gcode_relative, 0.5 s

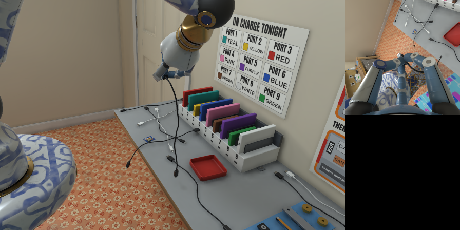R 479 10 1148, 0 71 -70, -1 -70 -71, 5, tips 0 -2 143, 14 5 146, -14 5 145. Base. Camera 198 -558 1367, 42 77 -47, 89 -46 4

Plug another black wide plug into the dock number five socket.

G91 G1 X-39.4 Y112.4 Z-2.4 A0.0 B0.0 C-0.5 S0.0
